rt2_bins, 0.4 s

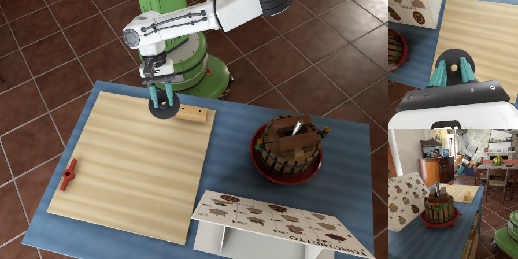R 518 -426 235, 43 -27 -86, -53 -85 0, 35. Base. Camera 999 -658 1014, -39 27 -88, 65 76 -5

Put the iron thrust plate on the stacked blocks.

0 193 162 151 129 127 129 254 128 128 128
